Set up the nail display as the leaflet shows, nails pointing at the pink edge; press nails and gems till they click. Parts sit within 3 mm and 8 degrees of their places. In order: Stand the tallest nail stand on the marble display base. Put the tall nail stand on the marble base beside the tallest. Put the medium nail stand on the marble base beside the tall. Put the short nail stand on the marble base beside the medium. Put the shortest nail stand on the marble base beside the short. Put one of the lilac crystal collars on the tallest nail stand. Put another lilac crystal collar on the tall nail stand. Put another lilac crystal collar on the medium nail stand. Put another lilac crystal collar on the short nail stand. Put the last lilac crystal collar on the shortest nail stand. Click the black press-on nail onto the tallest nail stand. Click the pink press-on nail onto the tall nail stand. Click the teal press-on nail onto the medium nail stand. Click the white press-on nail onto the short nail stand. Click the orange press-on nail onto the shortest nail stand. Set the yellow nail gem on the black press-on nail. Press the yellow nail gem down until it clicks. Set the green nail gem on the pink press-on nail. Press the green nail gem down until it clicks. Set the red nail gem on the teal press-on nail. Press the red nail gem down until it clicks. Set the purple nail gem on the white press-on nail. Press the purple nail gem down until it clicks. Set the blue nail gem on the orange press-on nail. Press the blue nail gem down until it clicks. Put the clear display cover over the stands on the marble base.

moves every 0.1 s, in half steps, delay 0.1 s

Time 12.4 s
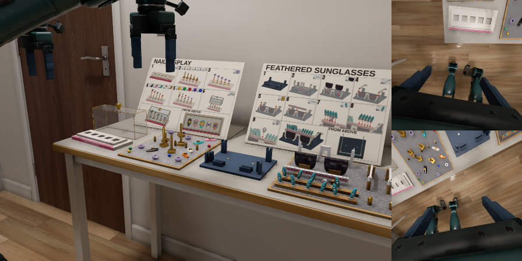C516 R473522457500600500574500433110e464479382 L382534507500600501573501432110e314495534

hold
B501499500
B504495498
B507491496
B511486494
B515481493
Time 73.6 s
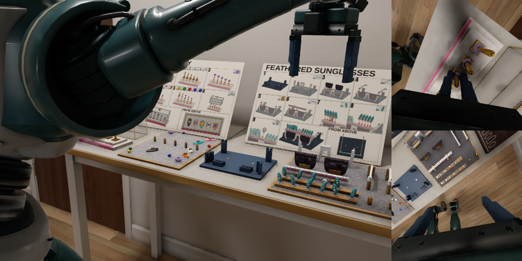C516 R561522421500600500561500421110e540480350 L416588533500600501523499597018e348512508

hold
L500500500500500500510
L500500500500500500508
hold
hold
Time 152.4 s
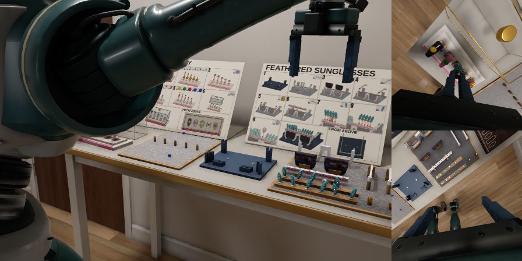C516 R561522421500600500561500421110e540479350 L417573533500600500600500508009e346513506

L500512500
L500522500
L500520500
L502510499
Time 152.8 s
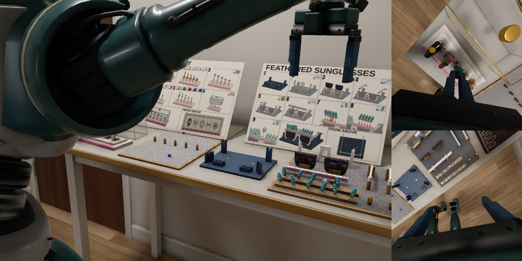C516 R561522421500600500561500421110e539479350 L417575533500600500600500508009e346513506

L500506500
L500508500
hold
hold
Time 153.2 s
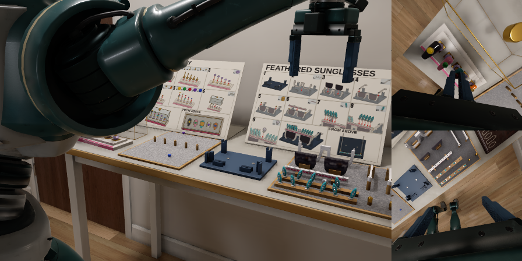C516 R561522421500600500561500421110e539479350 L417577533500600501600500508009e347513506

L500502500498498501510
L500502500498498501508
L500502500500500500500
L500502500
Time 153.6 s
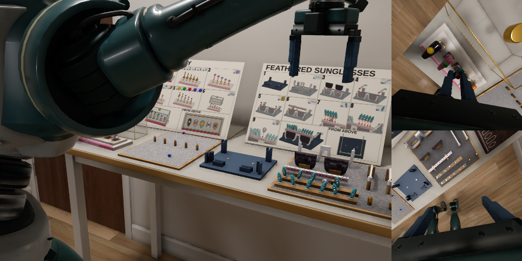C516 R561522421500600500561500421110e539479350 L417577533499600500600501509019e347513507

L500498500
L500488500
L500480500
L500484500
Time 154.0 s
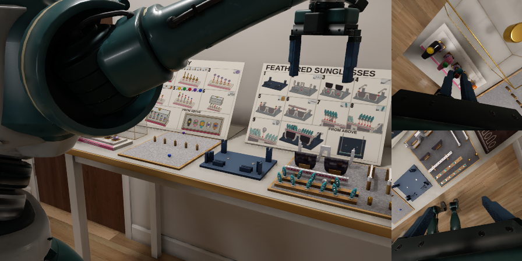C516 R561522421500600500561500421110e539479350 L417576533499600500600501509017e347513507

hold
hold
L500500500500500500482
hold
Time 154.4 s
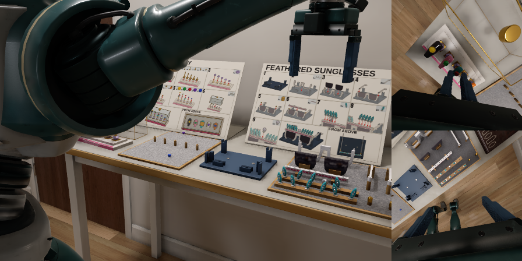C516 R561522421500600500561500421110e539479350 L417574533499600500600501509017e347513506

hold
hold
L500502500
L500506500
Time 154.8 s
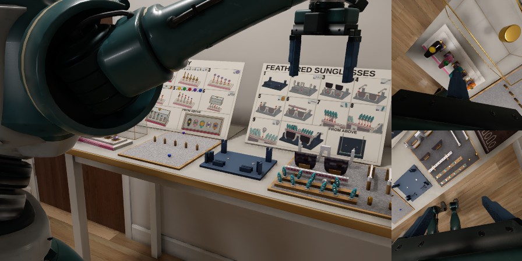C516 R561522421500600500561500421110e539479350 L417574533499600500600501509000e347513506

L500512500
L500516500
L500520500
L498524501
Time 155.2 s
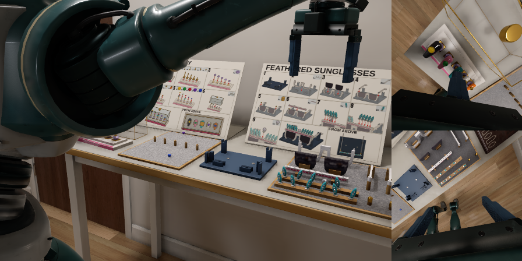C516 R561522421500600500561500421110e539479350 L417575533500600501600500509000e347513506

L497528499
L497528499
hold
hold
L497508499
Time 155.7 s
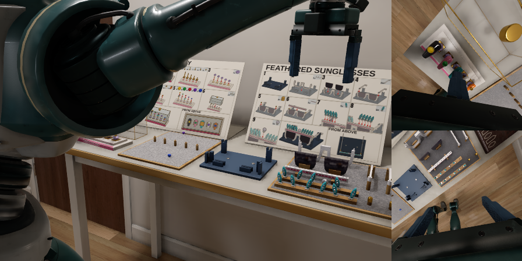C516 R561522421500600501561500421110e540479350 L417575533500600501600500509000e347513507

L503486501
L523468506498506501500
L550454511500512500519
L576464518500516500500
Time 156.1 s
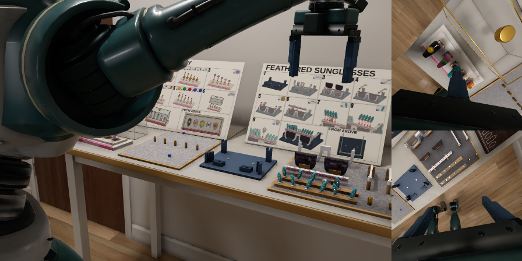C516 R561522421500600500561500421110e539479350 L419572533499600500600501507000e348513508

L596474524500520500500
L605488525500522500500
L605496525500522500500e599484546
L605502525502522499500e599480539
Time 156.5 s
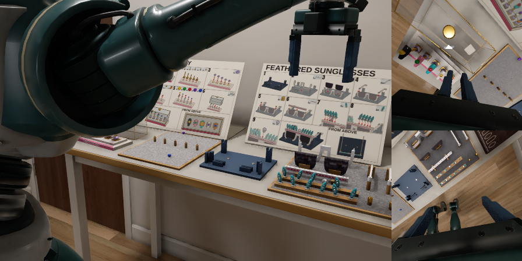C516 R561522421500600500561500421110e539479350 L438566538499600500600501493019e365511519

L606508527502522499500e602488532
L605516525500522500500e603496524
L602522525500522500500
L602528525502522499500
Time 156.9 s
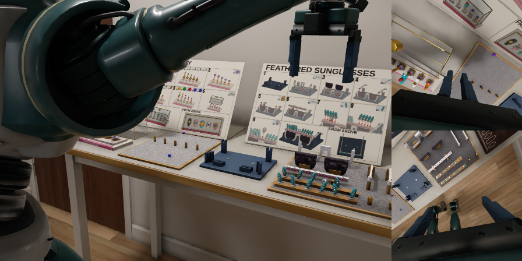C516 R561522421500600500561500421110e539479350 L460568543499600500597501477019e387508527

L599536524502522499500
L591550522501520497500
L577560519501518497500
L549560513502512499500
